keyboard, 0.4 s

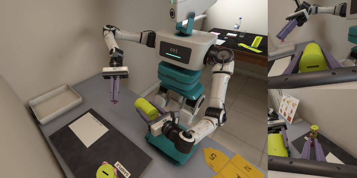R -115 442 482, -2 50 -86, -100 3 4, 12. L 31 508 488, -50 14 85, 86 0 51, 69. Base. Camera 715, -3 62 78, 100 5 0

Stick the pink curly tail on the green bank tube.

R> d93 r20 w18 k3 q23 j1 x3 L> x4
